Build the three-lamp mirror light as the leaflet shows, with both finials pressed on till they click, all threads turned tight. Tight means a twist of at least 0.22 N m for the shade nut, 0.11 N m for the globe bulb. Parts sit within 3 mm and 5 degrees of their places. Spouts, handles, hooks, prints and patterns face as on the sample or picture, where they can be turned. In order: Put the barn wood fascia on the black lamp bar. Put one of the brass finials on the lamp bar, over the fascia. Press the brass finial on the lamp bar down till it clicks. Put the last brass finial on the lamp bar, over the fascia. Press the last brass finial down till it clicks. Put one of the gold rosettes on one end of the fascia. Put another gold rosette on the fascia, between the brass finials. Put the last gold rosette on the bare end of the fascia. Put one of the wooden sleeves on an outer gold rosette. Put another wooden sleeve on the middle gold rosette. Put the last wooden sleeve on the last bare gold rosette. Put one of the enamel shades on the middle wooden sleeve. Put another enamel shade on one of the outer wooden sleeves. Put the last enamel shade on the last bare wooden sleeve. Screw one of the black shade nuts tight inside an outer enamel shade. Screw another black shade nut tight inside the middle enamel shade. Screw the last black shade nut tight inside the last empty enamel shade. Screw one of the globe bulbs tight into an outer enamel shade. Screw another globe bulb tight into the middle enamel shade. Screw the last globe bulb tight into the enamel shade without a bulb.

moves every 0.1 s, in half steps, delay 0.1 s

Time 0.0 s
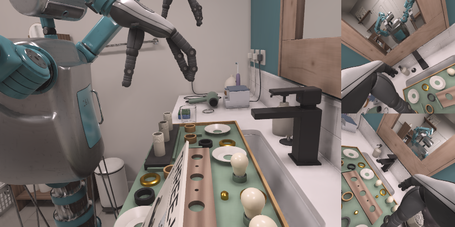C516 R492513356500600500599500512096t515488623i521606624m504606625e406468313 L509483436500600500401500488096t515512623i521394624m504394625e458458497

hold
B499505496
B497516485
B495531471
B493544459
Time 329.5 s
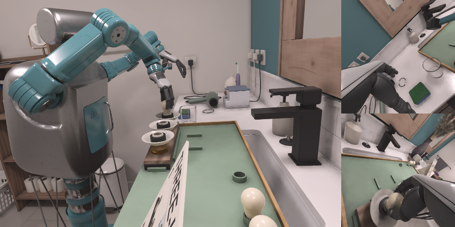C516 R491556475500600501534500406037t514520624i524571625m507573625e454481438 L500536544500600500401500513096t515512623i521394624m504394625e437515603

R497500499t500499500i500502500m500501500
R497492499t500498500i500502500m500502500
R500480500t500497500i500502500m500502500e506504487
R500456500t501492500i499509500m500508500e512508478
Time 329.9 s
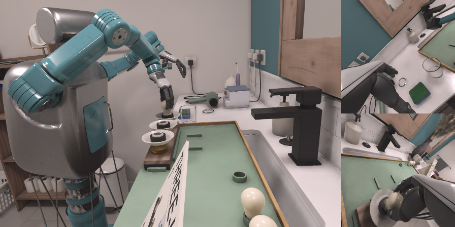C516 R491555475500600501534501406041t514518624i525574625m507575626e455482437 L500536544500600500401500513096t515512623i521394624m504394625e437515603

R500432500t501494500m500507500e514508477
R506426480e517506459
R518444445500498500500i500501500e525510430
R526470413e523508411
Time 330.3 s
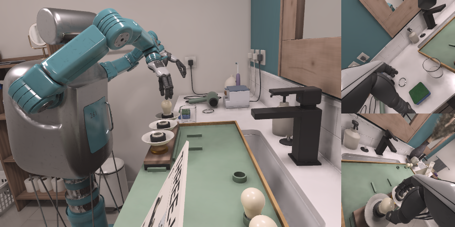C516 R491543474500600501534501406056t514512624i524582625m507582626e458483431 L500536544500600500401500513096t515512623i521394624m504394625e437515603

R531494398500498500500e512502406
R532510396498498501500e504502408
R533514393498498501500e497502408
R533516393500498500500
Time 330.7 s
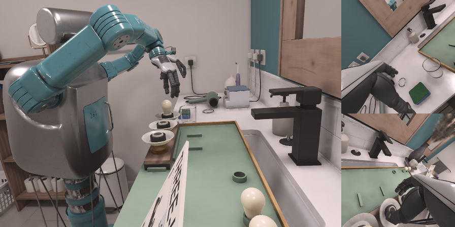C516 R497540454500600501535501406056t515511624i524582625m507583626e461484411 L500536544500600500401500513096t515512623i521394624m504394625e437515603

R533516393500498500500
R531516394
R531516394497498499500
R532516396499496498500
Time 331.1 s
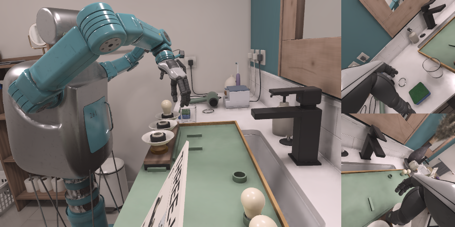C516 R504544431500600501537501407056t515511624i524582625m507583626e459486392 L500536544500600500401500513096t515512623i521394624m504394625e437515603

R533516393e474514431
R533514393500498500500e471512438
R534514395e472516442
R534514395499498498500e476520449
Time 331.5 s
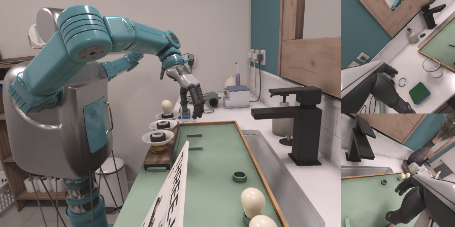C516 R511547408500600501539501408056t515511624i524582625m507583626e453490376 L500536544500600500401500513096t515512623i521394624m504394625e437515603

R531516394
R531516394497498499500
R531516394
R533516393500498500500
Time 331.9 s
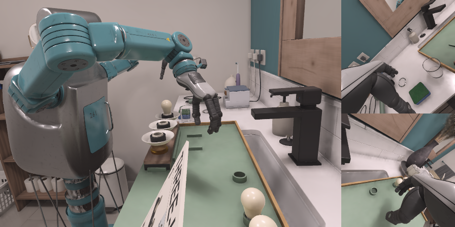C516 R518550385500600500540500408056t515511624i524582625m507583626e448495366 L500536544500600500401500513096t515512623i521394624m504394625e437515603

R533516393e485518476
R534516395499498498500
R532516396
R531524401499498498500
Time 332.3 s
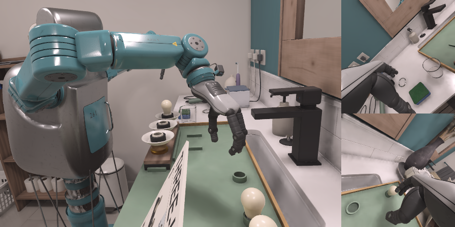C516 R525554362499600500541500409056t515511624i524582625m507583626e445499361 L500536544500600500401500513096t515512623i521394624m504394625e437515603

R529532409499498498500
R521536435499498498500
R512534469499498498500
R505524492
